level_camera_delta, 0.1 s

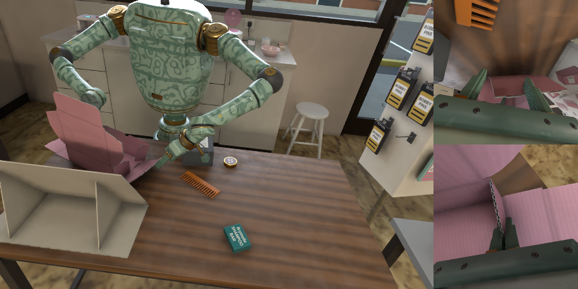R -489 667 858, -23 86 -45, -89 0 46, 2. L -135 612 749, -60 80 7, -46 -27 -85, 69. Base. Camera 686, 5 57 82, 100 -8 0

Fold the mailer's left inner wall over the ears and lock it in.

R500515501502500499498 L487491522488497498517 B500500500
